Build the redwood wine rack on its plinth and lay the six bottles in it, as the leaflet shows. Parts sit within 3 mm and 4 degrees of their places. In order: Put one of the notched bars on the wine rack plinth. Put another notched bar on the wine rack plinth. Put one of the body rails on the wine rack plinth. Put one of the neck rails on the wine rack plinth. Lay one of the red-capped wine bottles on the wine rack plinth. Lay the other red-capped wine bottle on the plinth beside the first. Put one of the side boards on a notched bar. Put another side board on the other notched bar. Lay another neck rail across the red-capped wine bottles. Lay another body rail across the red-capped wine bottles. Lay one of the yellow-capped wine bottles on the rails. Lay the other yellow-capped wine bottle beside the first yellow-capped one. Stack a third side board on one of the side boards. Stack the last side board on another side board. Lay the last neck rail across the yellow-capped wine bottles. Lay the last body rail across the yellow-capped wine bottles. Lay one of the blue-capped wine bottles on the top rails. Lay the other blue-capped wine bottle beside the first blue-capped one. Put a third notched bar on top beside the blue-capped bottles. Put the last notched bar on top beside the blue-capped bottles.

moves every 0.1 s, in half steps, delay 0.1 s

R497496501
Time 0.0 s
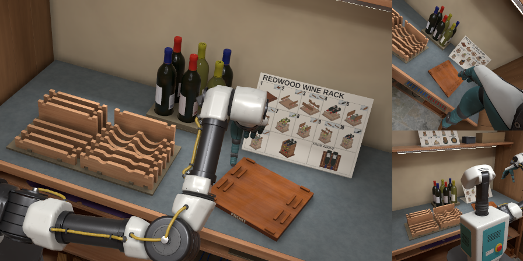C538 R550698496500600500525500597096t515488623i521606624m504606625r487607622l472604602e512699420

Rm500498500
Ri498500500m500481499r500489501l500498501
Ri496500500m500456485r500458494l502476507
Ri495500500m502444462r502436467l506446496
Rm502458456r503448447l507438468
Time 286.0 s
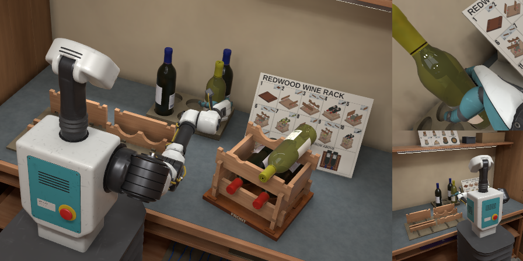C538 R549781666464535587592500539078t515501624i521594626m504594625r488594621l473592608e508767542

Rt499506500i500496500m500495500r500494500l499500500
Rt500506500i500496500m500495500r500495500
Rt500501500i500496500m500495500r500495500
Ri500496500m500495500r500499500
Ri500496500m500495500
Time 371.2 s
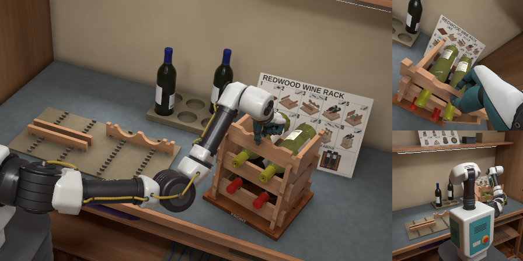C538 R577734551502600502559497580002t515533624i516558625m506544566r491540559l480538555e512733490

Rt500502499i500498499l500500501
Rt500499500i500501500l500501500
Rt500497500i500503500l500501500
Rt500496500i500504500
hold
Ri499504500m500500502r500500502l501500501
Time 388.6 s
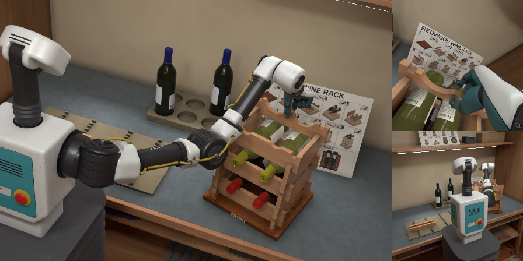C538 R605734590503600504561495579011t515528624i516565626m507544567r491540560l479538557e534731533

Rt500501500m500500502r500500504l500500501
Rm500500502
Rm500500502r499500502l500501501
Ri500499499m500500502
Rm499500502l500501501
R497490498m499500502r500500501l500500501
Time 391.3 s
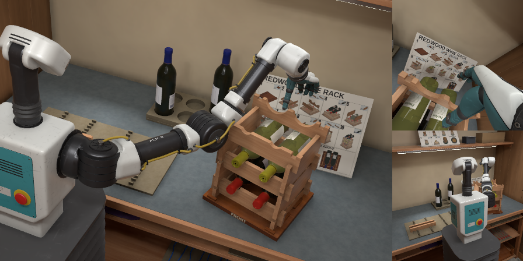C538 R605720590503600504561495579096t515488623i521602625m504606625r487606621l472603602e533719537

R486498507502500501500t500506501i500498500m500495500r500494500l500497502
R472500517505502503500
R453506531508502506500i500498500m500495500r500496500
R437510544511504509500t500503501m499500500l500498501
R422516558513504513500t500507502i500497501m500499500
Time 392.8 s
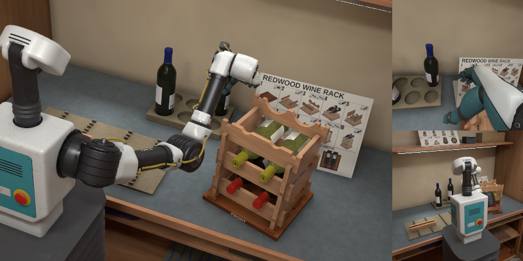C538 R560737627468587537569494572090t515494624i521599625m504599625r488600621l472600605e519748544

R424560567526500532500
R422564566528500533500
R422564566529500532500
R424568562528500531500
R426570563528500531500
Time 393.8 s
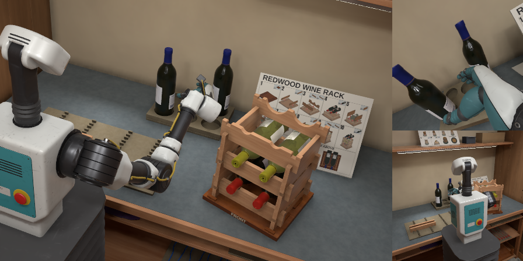C538 R524767659433537565570500572090t515494624i521599625m504599625r488600621l472599605e497770543

R456546533518502517500
R475522519511500509500
R488506507
hold
hold
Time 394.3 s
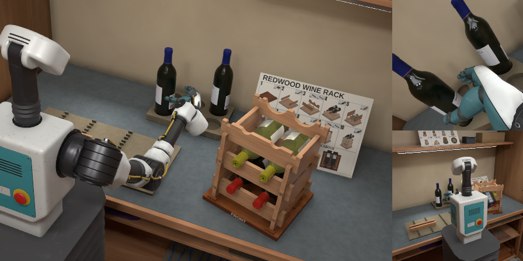C538 R515777667430519569570500571090t515494624i521599625m504599625r488600621l472599605e492770545

hold
R485500512
R469504525
R457506536
R453506541
R456508540
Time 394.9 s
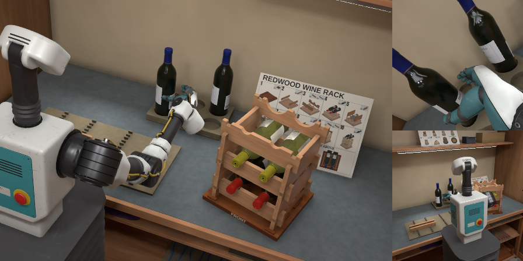C538 R511778671430520569570500571090t515494624i521599625m504599625r488600621l472599605e490768548

R457506539
R459508535
R464504531
R475502519
hold
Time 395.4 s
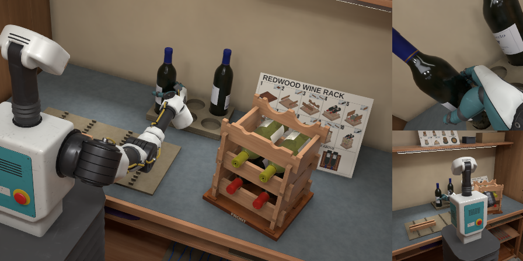C538 R502781680430519569570500571090t515494624i521599625m504599625r488600621l472599605e486760556

hold
hold
hold
Rt500506500i500494500m500495500r500494500l500497501
hold
Rt500506500i500495500m500495500r500494500l500499501
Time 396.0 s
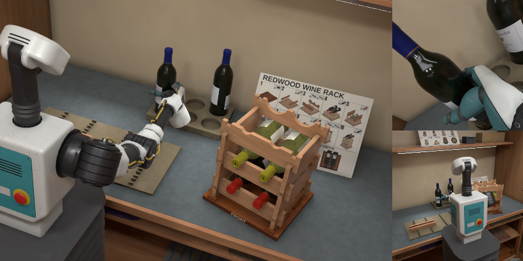C538 R500781681430520569570500571088t515495624i521598625m504598625r488599621l472598605e486759557

Rt500506500i500495500m500495500r500494500l500495502
Rt500506500i500495500m500495500r500494500l500486503
Rt500506500i500495500m500495500r500494500l501487503
Rt500506500i500495500m500495500r500494500l500493501
Rt500501500i500495500m500495500r500495500l501499501
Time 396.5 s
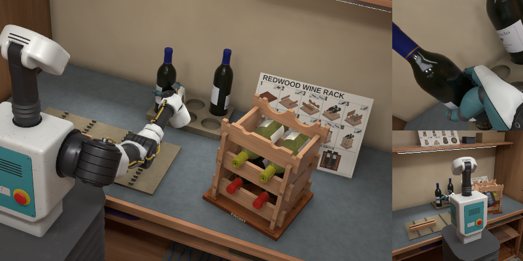C538 R501781681430520569570500571070t515504624i521589625m504590625r488589621l472588608e486759557

Ri500495500m500495500r500499500
Ri500495500m500495500
Ri500495500m500495500l500499500
Rt500503501i500499500m500500499
Rt501519500i500493500m500497500r500498500
Rt502535497i500486499m500493499r500496500l500498501
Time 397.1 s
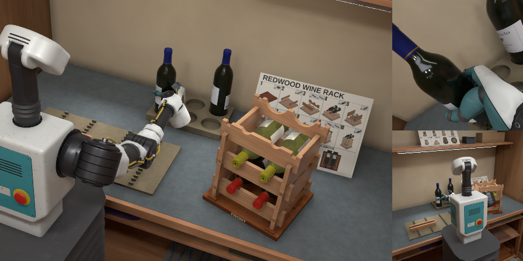C538 R501781681430520569570500571065t515503624i521582625m504584625r488587621l472588609e486759557

Rt503545491i500479497m500489498r500494500l500496501
Rt503541492i500478497m500488498r500493500
Rt502539492
Rl501495501
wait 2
R498488499
R498476499
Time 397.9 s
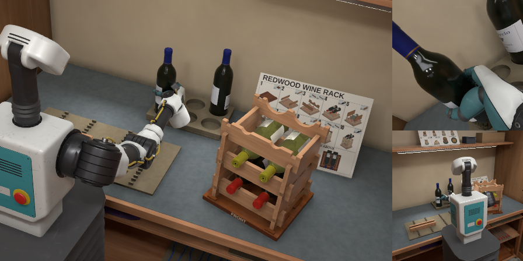C538 R500781681430520569570499571059t515508624i521582625m504583625r487587621l473588609e486759557

R498456499
R498436499500500500500
R499422494501498496500
R503420488498496492500
R516424480495490482500
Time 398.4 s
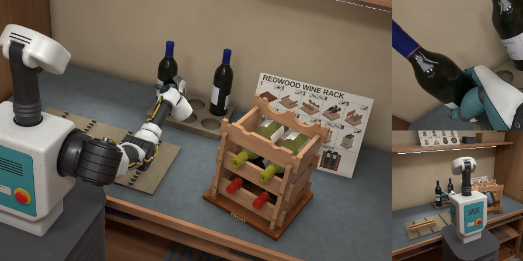C538 R501772681430521568570499572059t514508624i521582625m503583625r487587622l472588609e484761556

R527420475496486473500
R535422470493482467500
R535424466493480464500
R535426466491478463500
R533426465492478461500
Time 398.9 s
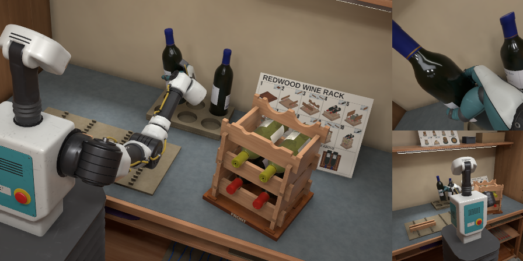C538 R508757675429539558559489580059t514508624i521582625m503583625r487587622l472588609e490758556

R533426465492478461500
R533426465494480462500t505539493i500479497
R535428463494480462500
R535426463492480461500
R535424463492480461500
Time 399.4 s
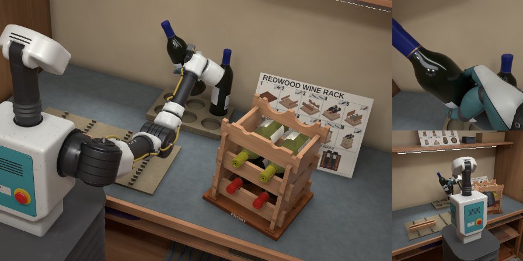C538 R517743667436563543539478589059t515508624i520582625m503583625r487586622l472587609e499748558

R535424463491480463500
R534422460491480463500
R535422459492480461500
R533422457494480462500t502540492r501493499
R533422457492480461500
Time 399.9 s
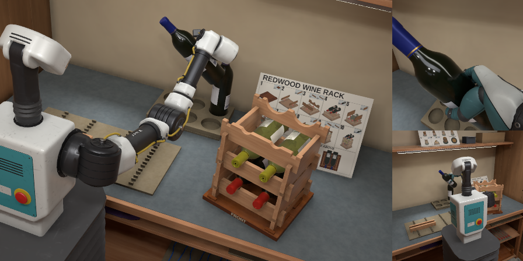C538 R527729658452583529516475596060t516508624i520582625m504583625r487586622l472587609e505732561

R532420459492480461500
R533420457492480461500
R532420456494480462500t500540492
R529426457495482465500
R525434463496486471500
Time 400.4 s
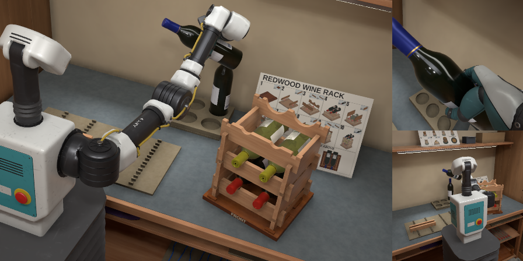C538 R536714649475595519493479598059t516508624i520582625m504583625r487586621l472587609e507713561

R517448471496490478500
R506464480497494486500
hold
hold
hold
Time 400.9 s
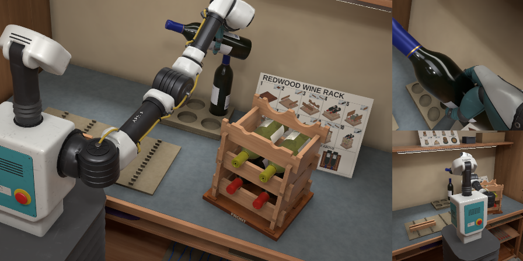C538 R541707644486598515485483597059t516508624i521582625m504583625r487586621l472587609e507700560

Rt499540492l502496501
hold
B499499501
B497496502
B495493504
B494490506
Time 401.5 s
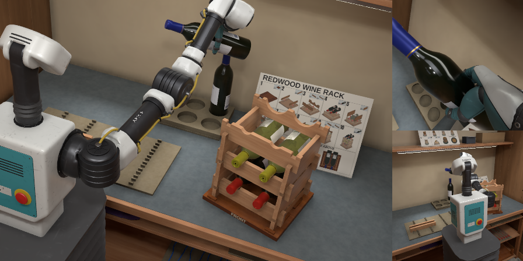C538 R540707644486598515484483597059t516508624i521582625m504583625r487586621l473587609e507701560

R497488491501500498500t498540492l501497501 B492487507
B490484508
B487481510
B486478512
B484476514
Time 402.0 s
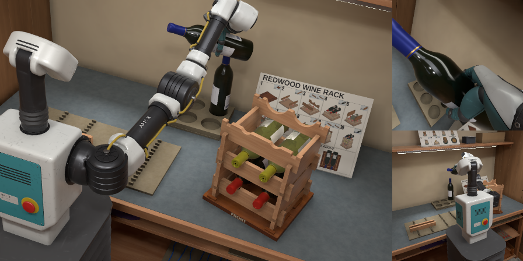C538 R542707640486598515481483597059t515508624i521582625m504583626r487586621l473588609e511701555

B483474515
B481471516
B480468517
B479467518
B477465519
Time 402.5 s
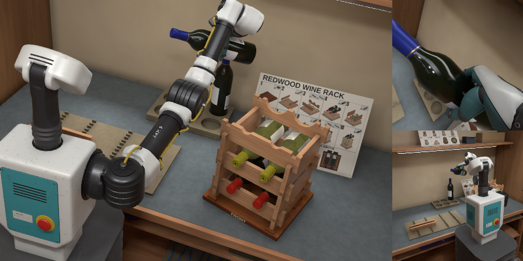C538 R545707633485598514476483596059t515508624i521582625m504583626r487586621l473588609e518701547

B476463520
B475461522
B474459523
B473458523
B473457523
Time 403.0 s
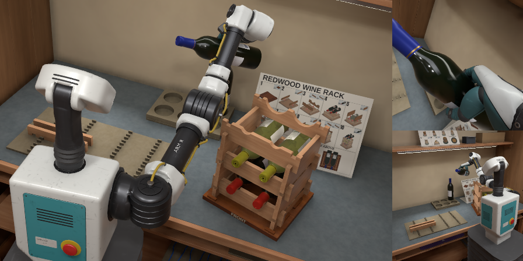C538 R549707623484598513468483593059t515508624i521582625m504583626r487586621l473588609e529701536

B473457524
B472456525
B471454526
B470454526
B470453525
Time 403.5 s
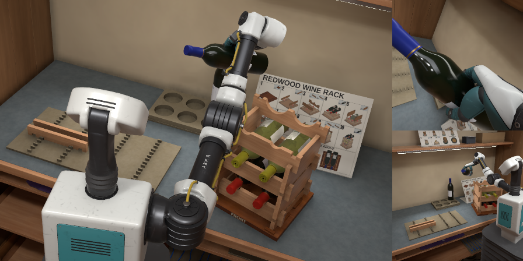C538 R554707613483598511460483590059t515508624i521582625m504583626r487586621l473588609e542701524

B471454525
B471454525
B471455525
B472455525
B472456524
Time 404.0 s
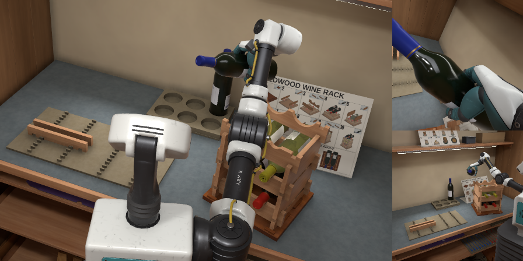C538 R561707603482598510452483586059t515508624i521582625m504583626r487586621l473588609e557701513

B473457524
B473457524
B474459523
B474461521
B476463520
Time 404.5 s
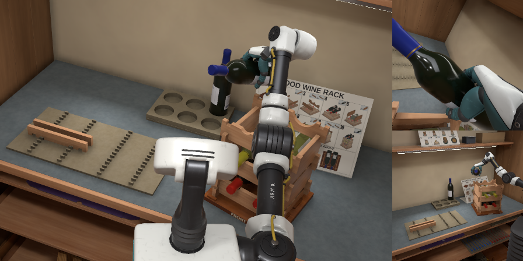C538 R569707594481598508445483582059t515508624i521582625m504583626r487586621l473588609e572701504

B477464520
B478466519
B480468518
B481470516
B482473515
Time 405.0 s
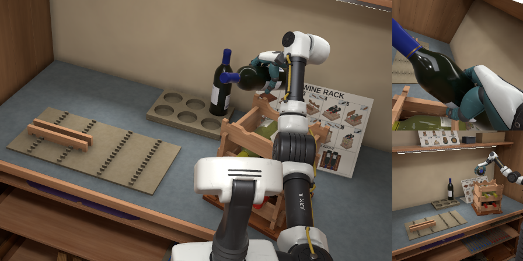C538 R575707587481598507439483578059t515508624i521582625m504583626r487586621l473588609e585701497

B484476513
R497488491 B486478512
B488481511
B489484510
B491486508
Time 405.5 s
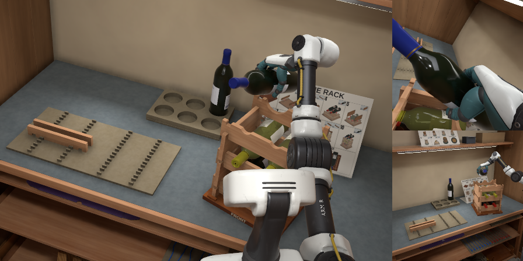C538 R579707583481598506436483575059t515508624i521582625m504583626r487586621l473588609e594701494

B493489506
B495492504
Rt498539492m501489497l501497501 B497495503
hold
hold
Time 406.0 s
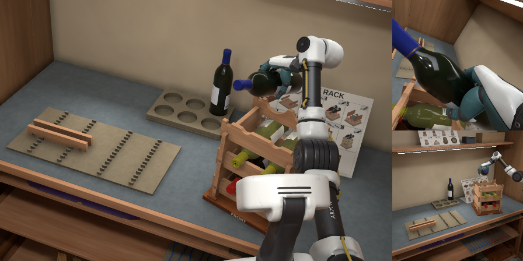C538 R581707581481598506435483574060t515508624i521582625m504583625r487586621l472589609e598701492

Rr501493500l501498501
hold
hold
hold
hold
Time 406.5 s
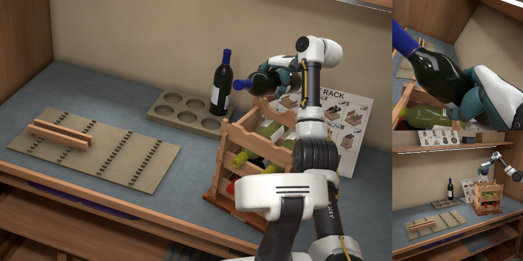C538 R581707581481598506435483574060t514507624i521581625m504583625r488586622l473590609e598701492

hold
hold
R508494488502498494500
R520500485504494491500
R536508479506492484500
R548512475508488481500
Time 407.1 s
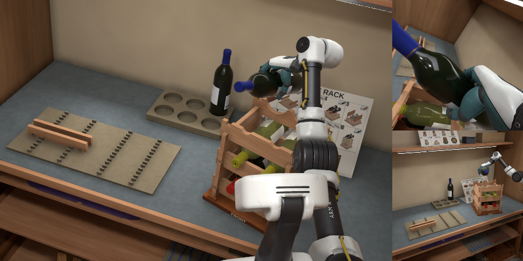C538 R583708581483598506433484573060t515507624i521581625m504583625r488586622l473590609e599702492

R559518470510486475500
R568522466512484472500
R567524465512484472500
R566522467511484473500
R555516472508486477500t500540493r500494499
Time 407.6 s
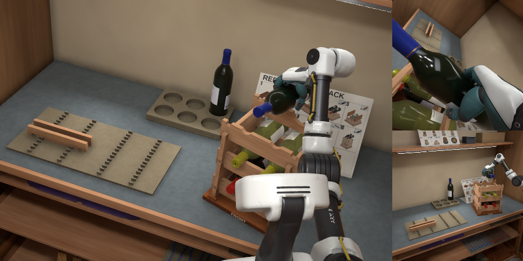C538 R598715576501599513423492564060t515507624i521581625m504583625r488586622l473590609e604715493

R542510477506488480500
R522500486503494488500
R507494490
hold
hold
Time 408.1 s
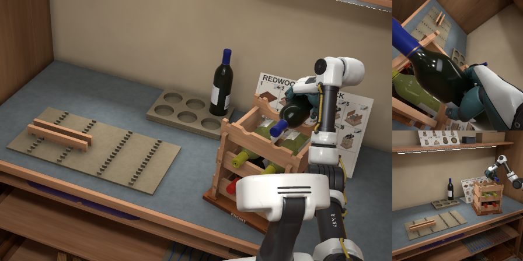C538 R607720573512598518418500557060t516507624i521581625m504583625r488586621l473589609e608721493

hold
hold
R497486493
R497486491
hold
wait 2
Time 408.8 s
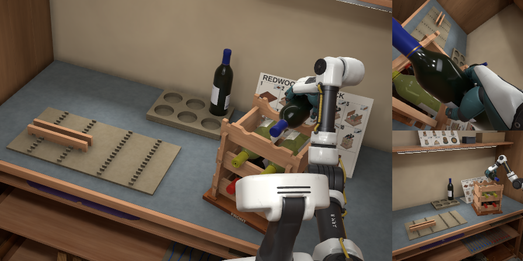C538 R607719572512598518418500557060t516508624i521581625m504583625r488586621l473589609e608721493

R498494499503500499500
R500502500
R498508499
R498512496501500498500t498540492r501493500
R496518495
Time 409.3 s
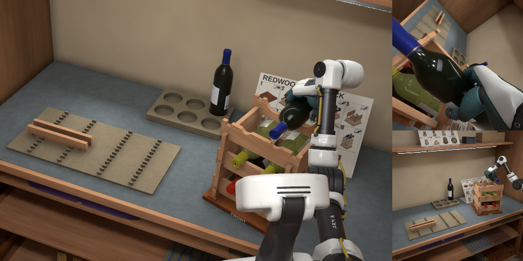C538 R607722573513597519418499557060t516508624i521581625m504583625r488586621l473589609e609723493

R497526493
R497530493
R497530493
R498524496
R499518494
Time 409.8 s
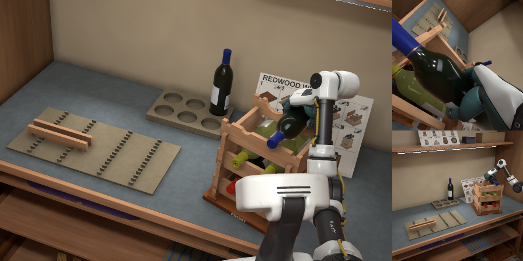C538 R607731573513597519418500557060t516508624i521581625m505583625r488586622l473589609e610731491

R499512494
R497508493
hold
hold
hold
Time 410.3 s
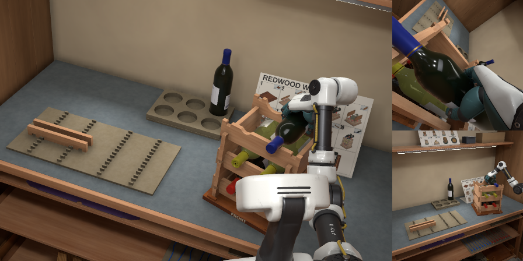C538 R607735573513597519418499557059t515508624i521581625m505583625r488586622l473589609e611735490

R498502496t498530496i499485498m500492498r500495499l501498500
Rt499510500i500495500m500497500r500498500l500499500
R498502496t500499500i500501500m500501500r500501500l500501500
Rt500498500i500503500m500504500r500504500l500503499
Rt500497500i500505500m500506500r500506500
